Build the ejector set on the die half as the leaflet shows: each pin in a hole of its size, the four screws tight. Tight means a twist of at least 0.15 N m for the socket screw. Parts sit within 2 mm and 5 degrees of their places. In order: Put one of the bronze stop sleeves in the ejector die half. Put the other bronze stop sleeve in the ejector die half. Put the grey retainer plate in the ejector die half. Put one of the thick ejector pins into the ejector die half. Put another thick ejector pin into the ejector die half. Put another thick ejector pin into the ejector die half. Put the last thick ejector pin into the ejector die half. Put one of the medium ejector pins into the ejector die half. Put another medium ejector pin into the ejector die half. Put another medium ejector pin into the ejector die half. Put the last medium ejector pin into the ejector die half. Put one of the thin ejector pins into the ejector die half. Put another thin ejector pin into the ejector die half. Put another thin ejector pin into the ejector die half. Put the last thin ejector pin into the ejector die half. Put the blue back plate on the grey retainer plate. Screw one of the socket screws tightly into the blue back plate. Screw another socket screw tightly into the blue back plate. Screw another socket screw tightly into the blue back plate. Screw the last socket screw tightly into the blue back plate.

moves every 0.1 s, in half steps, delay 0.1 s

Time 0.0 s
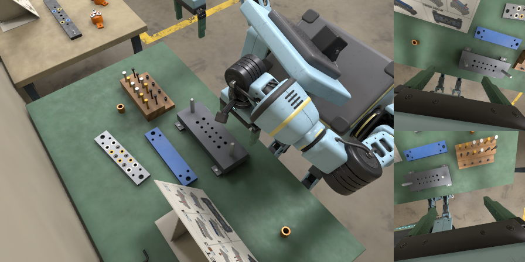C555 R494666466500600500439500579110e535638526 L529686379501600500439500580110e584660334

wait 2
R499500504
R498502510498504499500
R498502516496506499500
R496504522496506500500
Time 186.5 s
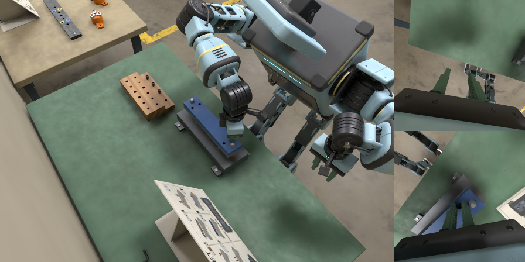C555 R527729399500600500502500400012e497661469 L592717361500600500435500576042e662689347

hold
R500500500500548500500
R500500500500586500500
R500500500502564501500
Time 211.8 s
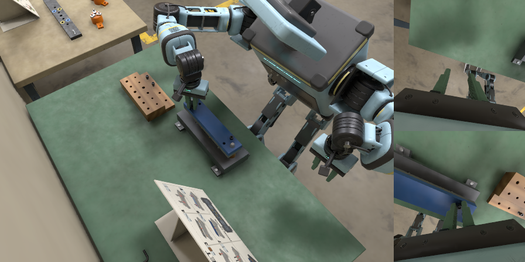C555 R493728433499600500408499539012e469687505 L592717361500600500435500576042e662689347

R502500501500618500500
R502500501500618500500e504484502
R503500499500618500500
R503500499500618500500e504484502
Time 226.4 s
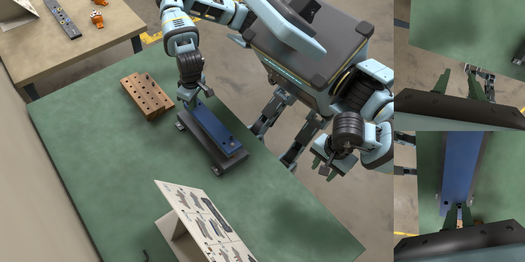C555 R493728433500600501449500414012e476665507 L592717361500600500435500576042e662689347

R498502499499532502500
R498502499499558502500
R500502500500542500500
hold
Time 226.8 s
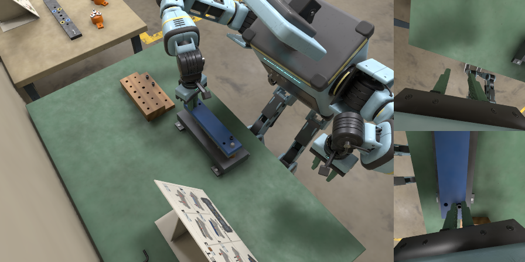C555 R493728433499600500432500427011e477664507 L592717361500600500435500576042e662689347

hold
R500502500500502500500
hold
hold
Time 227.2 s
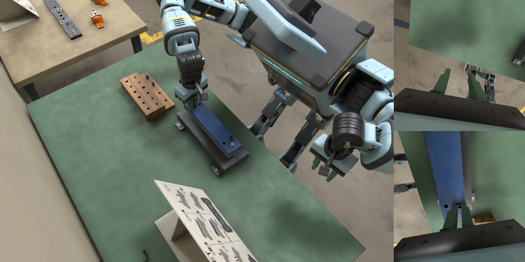C555 R493728433500600500427500432011e477663507 L592717361500600500435500576042e662689347

R500502500500452500510
R500500500501406498507
R498500499501390498500e489522499
R500500500500390500500
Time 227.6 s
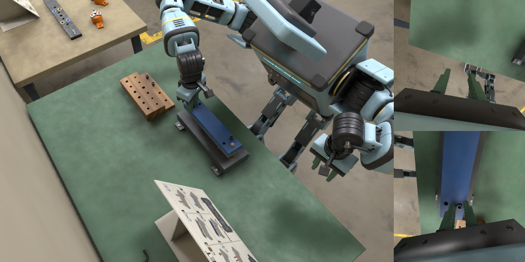C555 R493728433500600500455500411020e476666507 L592717361500600500435500576042e662689347

R500498500500390500500
R500498500498390499500e492520498
R500500500498388499500
R500500500500388500500
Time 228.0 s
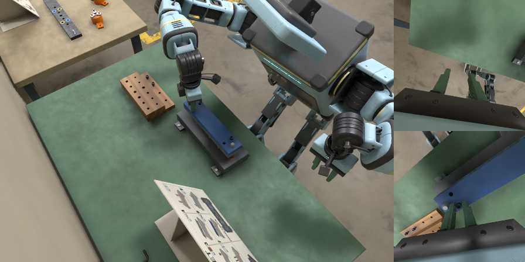C555 R493728433500600500535500407018e474670507 L592717361500600500435500576042e662689347

R500500500500390500500e495516497
R500500500500398500500
R500500500500436500500
R500500500500476500483
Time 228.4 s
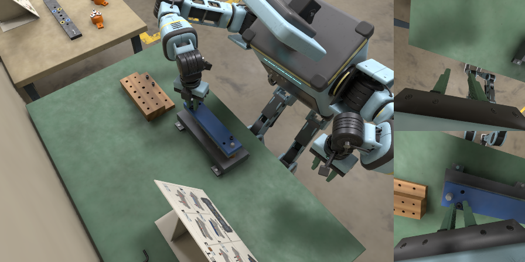C555 R493728433499600501593501462018e472674507 L592717361500600500435500576042e662689347

hold
hold
hold
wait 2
R502500501500546500500
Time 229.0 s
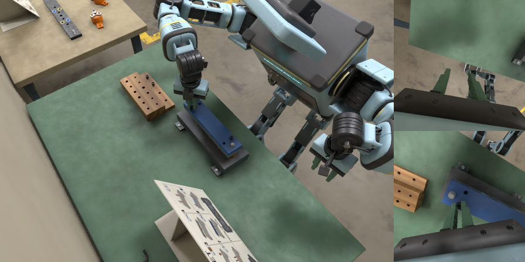C555 R493728433499600500596501473011e472675507 L592717361500600500435500576042e662689347

R502500501500590500500e506482501
R503500499500608500500
R503500499500608500500
R503500499500606500500e508480502
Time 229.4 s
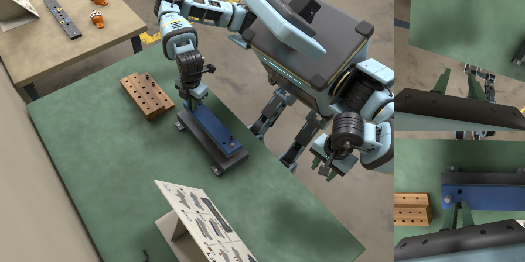C555 R493728433499600501569501428012e473672507 L592717361500600500435500576042e662689347

R501500498500608500500
R501500498500606500500
R501498498500600500500e511476501
R501498498500564500500
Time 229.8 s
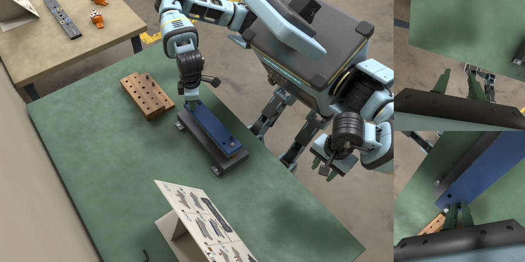C555 R493728433500600501497501400012e475669507 L592717361500600500435500576042e662689347

R498498499499522502500
hold
hold
R500498500500502500510
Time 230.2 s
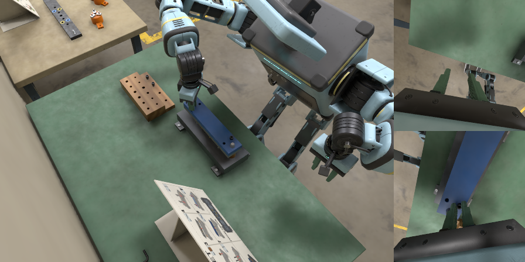C555 R493728433500600500469500405012e476666507 L592717361500600500435500576042e662689347

R500498500500502500506
R500500500500500500500
R500500500
R496490503
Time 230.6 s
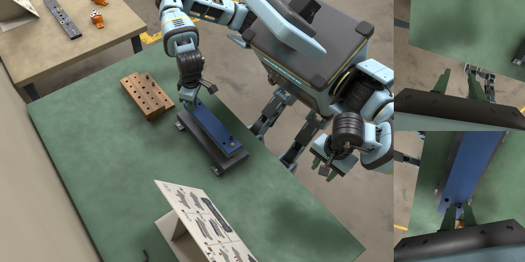C555 R493728433500600500468500405018e476666507 L592717361500600500435500576042e662689347

R494472508
R489466515500484500506e496504518
R485478517500454500500
R478492523500430500500
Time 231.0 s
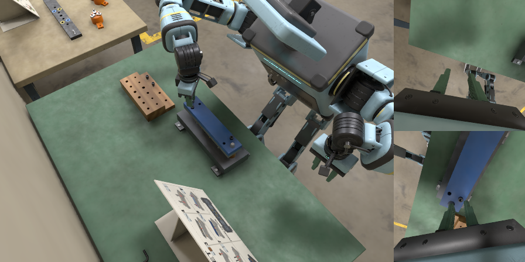C555 R491723435500600500478500403024e476666510 L592717361500600500435500576042e662689347

R473500529500416500500
R471500533500412500500
R470500535500412500500e491520538
R468500536500412500500e493518539
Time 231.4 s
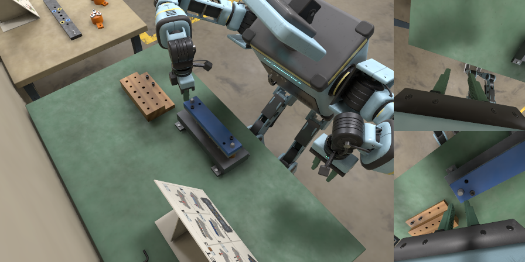C555 R486722442500600500540500408024e473671516 L592717361500600500435500576042e662689347

R467500537500412500500e492524540
R467502537500410500500e493526539
R467502537500410500500e495522538
R468500536500412500500e498518537
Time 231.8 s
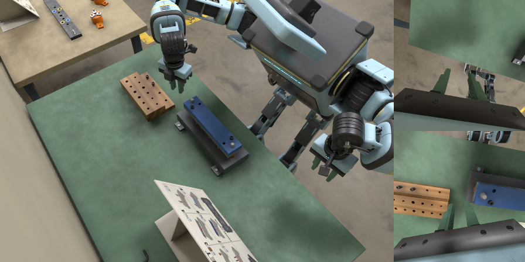C555 R478722450499600500588501453024e471676525 L592717361500600500435500576042e662689347

R467500537500412500500e498522537
R467500537500410500500e500520533
R467500537500410500500e502516534
R468500536500412500500e502516532
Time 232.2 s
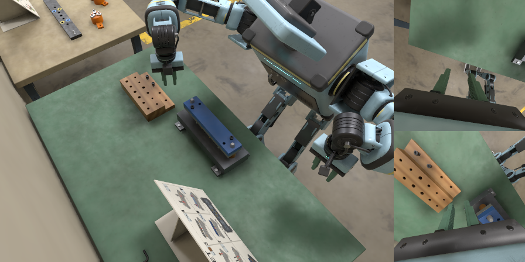C555 R471722458500600500598500519024e471681533 L592717361500600500435500576042e662689347

R468502536500410500500e502520532
R467502537500410500500e504514529
R467500537500410500500
R469500538500410500500
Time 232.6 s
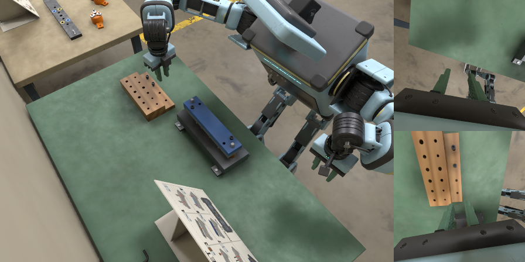C555 R464722466500600500565500576024e472684540 L592717361500600500435500576042e662689347

R468502536500412500500
R468502536500412500500
R470502535500412500500
R472504531500412500500e508504521
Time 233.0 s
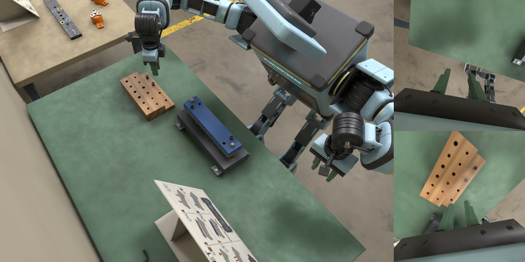C555 R457723474500600500503500600024e473688547 L592717361500600500435500576042e662689347

R476510528502412501500
R479518525499426502500
R480534524500452500500
R484550519500476500500
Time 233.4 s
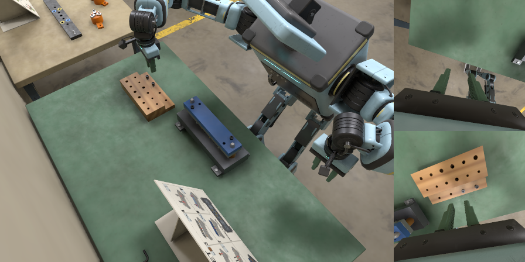C555 R452726481500600500448500585024e474690551 L592717361500600500435500576042e662689347

R491562509
R496568503
R500570500
R500566500
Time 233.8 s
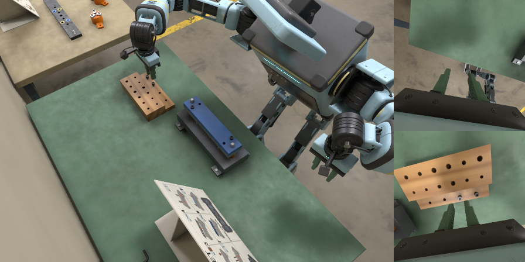C555 R450740482500600500442500582024e475695554 L592717361500600500435500576042e662689347

R500554500
R502536501
R500516500
Re498492499
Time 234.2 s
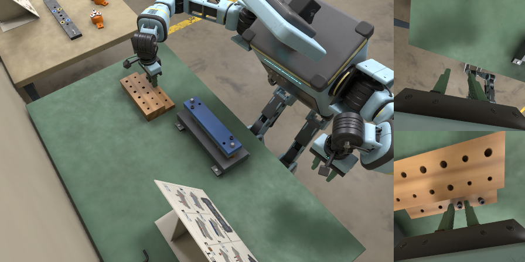C555 R450750483500600500442500582024e475699555 L592717361500600500435500576042e662689347

hold
hold
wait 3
R502498501
R501498503500500500476
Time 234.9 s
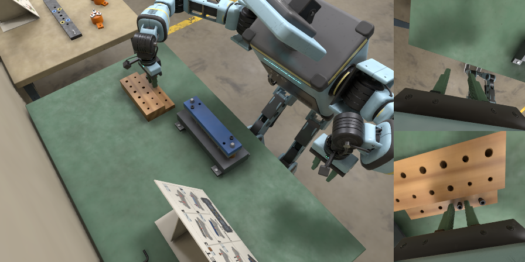C555 R450750482500600500442500582024e475698555 L592717361500600500435500576042e662689347

hold
hold
hold
R500496500
